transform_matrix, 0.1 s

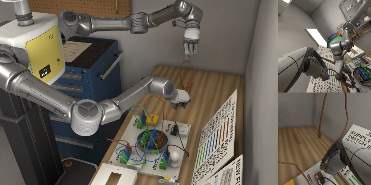R 686 167 161, -21 30 -93, 81 59 0, 0, tips 17 38 134, 18 59 135, 7 49 68, -11 47 60. L 709 224 381, 7 -34 -94, -20 92 -35, 0, tips 19 -46 123, 19 -58 124, 7 -48 68, -12 -47 60. Base. Camera 912 -895 966, -30 77 -56, 94 35 -3
right matrix: -0.551 0.807 -0.215 0.686 0.750 0.591 0.296 0.167 0.366 0.002 -0.931 0.161; gripper: 0.000; thumb: 0.017 0.038 0.134; index: 0.018 0.059 0.135; middle: 0.007 0.049 0.068; ring: -0.011 0.047 0.060
left matrix: -0.977 -0.199 0.073 0.709 -0.212 0.917 -0.339 0.224 0.000 -0.347 -0.938 0.381; gripper: 0.000; thumb: 0.019 -0.046 0.123; index: 0.019 -0.058 0.124; middle: 0.007 -0.048 0.068; ring: -0.012 -0.047 0.060
base: 0.000 0.000 0.000

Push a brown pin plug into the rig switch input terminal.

right matrix: -0.468 0.868 -0.164 0.685 0.806 0.496 0.324 0.168 0.363 0.020 -0.932 0.124; thumb: 0.021 0.074 0.115; index: 0.026 0.023 0.114; middle: 0.007 0.049 0.067
left matrix: -0.977 -0.200 0.078 0.724 -0.215 0.918 -0.334 0.238 -0.004 -0.342 -0.940 0.333; thumb: 0.021 -0.063 0.114; index: 0.023 -0.042 0.115; ring: -0.011 -0.046 0.060
